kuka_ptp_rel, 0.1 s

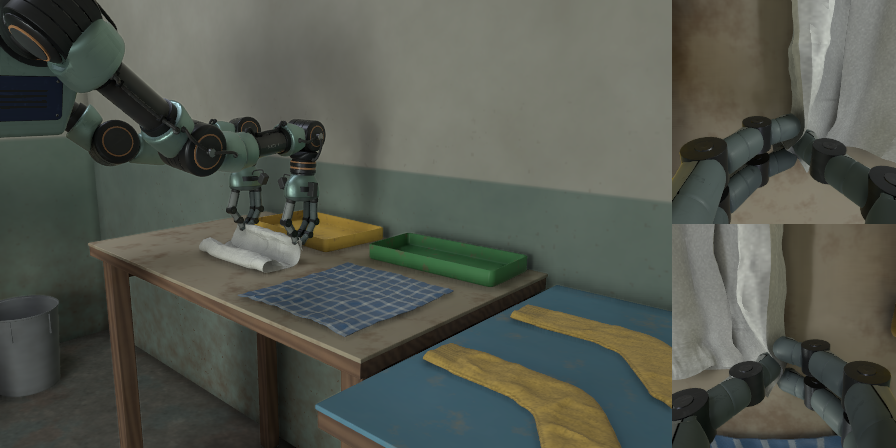R joints 46 -13 50 -7 -100 7, 613 -103 56, -8 3 -100, 100 3 -7, 0, tips 0 -10 145, 12 1 146, -12 2 146. L joints 42 -13 55 -5 -101 10, 607 98 56, -6 -8 -100, -100 -3 6, 0, tips 0 14 144, 12 2 144, -12 1 145. Torso joints 756. Base. Camera -225 -1134 382, 66 72 -22, 73 -68 0

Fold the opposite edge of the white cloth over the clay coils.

R: PTP_REL {A1 -3.55, A2 0.77, A3 7.34, A4 3.31, A5 -3.07, A6 -0.35}
L: PTP_REL {A1 -3.09, A2 0.81, A3 6.26, A4 3.63, A5 -2.60, A6 0.14}
L: GRIP(0.3)
